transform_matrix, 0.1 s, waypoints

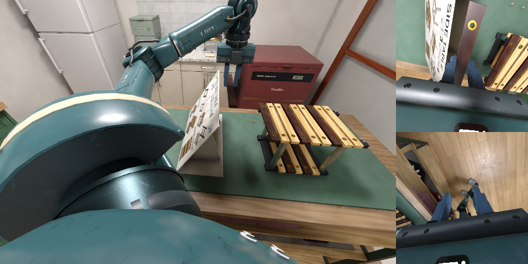R 388 -391 322, 0 1 -100, -73 -68 0, 46. L 453 447 320, 0 0 -100, 79 -61 0, 23. Base. Head 57 43. Camera 74 70 568, 40 62 -68, 84 -54 0
right matrix: 0.684 -0.729 -0.005 0.388 -0.729 -0.684 0.008 -0.391 -0.009 -0.002 -1.000 0.322; gripper: 0.046
left matrix: 0.610 0.793 -0.002 0.453 0.793 -0.610 -0.002 0.447 -0.003 0.000 -1.000 0.320; gripper: 0.023
base: 0.000 0.000 0.000
head: 0.999 0.750

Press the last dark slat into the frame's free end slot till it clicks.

right matrix: 0.688 -0.726 -0.004 0.388 -0.726 -0.688 0.008 -0.391 -0.009 -0.003 -1.000 0.322
left matrix: 0.599 0.801 0.001 0.477 0.801 -0.599 0.000 0.419 0.001 0.001 -1.000 0.311; gripper: 0.000
head: 0.997 0.749
